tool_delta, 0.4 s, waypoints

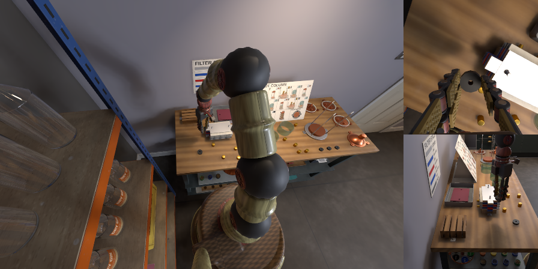R 15 772 568, 0 100 -1, 80 1 60, 33. Base. Camera 927, 0 83 55, 100 0 0

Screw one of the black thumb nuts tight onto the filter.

R514567504499500477492 B500500500
